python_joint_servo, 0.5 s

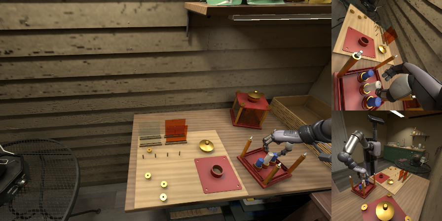R joints 134 32 -32 68 -134 68 65, 491 -431 114, 1 0 -100, 66 75 1, 29, tips 13 18 104, 20 60 105, 6 60 105, -8 33 56. Torso joints 738. Base. Camera 138 -5 594, 79 -2 -61, -2 -100 0
arm.servo_j([2.336, 0.565, -0.558, 1.189, -2.345, 1.180, 1.138])
arm.gripper.move(0.029)
arm.move_thumb(0.013, 0.018, 0.104)
arm.move_index(0.020, 0.060, 0.105)
arm.move_middle(0.006, 0.060, 0.105)
arm.move_ring(-0.008, 0.033, 0.056)
torso.move(0.738)
base.move(0.000, 0.000, 0.000)

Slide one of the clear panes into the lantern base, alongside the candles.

arm.servo_j([2.452, 0.511, -0.615, 1.153, -2.393, 1.279, 1.250])
arm.move_middle(0.006, 0.061, 0.105)
